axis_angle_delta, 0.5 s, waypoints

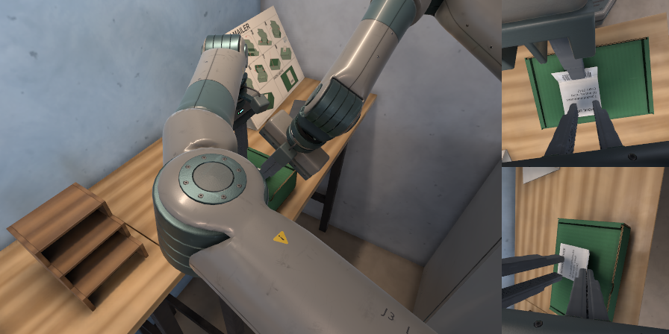R 616 -101 104, 53 -3 -85, -85 5 -53, 0. L 685 -101 107, -1 -2 -100, 6 100 -2, 27. Base. Camera 353 309 574, 43 -60 -67, -83 -56 -3

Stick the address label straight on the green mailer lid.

right position: 0.0 0.0 0.0; rotation: -0.57 -0.82 -0.03 0.2; gripper: 0.0
left position: 0.4 -0.7 -0.8; rotation: 0.77 -0.62 0.13 1.2; gripper: 2.9
base: 0.0 0.0 0.0
